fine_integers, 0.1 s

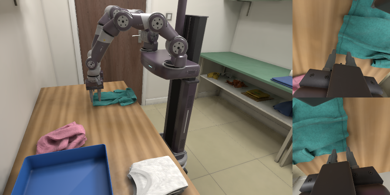R 462 -89 826, -1 -1 -100, 99 -12 0, 31. L 487 53 825, 0 0 -100, -100 1 0, 34. Base. Camera 567 1019 1326, -35 -82 -45, -93 36 5
46198,-8947,82587,23530,20799,-126,3095,48721,5319,82498,-22139,22270,-25,3362,0,0,0

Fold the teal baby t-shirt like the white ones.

46109,-9062,81184,23527,20796,-104,3095,48735,5204,81093,-22139,22269,-28,3362,-12,1,0
